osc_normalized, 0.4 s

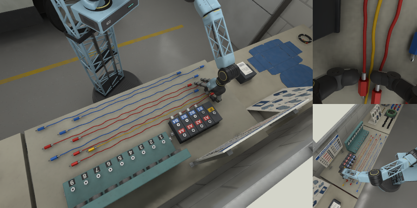R 870 88 5, -3 7 -100, -91 41 5, 16, tips 0 -21 158, 30 124 157, 0 19 160, -30 125 157. Base. Camera 796 -588 907, -19 40 -89, 84 54 6

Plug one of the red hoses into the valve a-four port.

[0.000, 0.002, 0.002, 0.000, 0.000, 0.000, 0.94, 0.000, 0.020, 0.001, 0.000, 0.000, 0.000, 0.000, -0.036, 0.001, 0.000, 0.000, 0.000, 0.000, 0.000, 0.000]
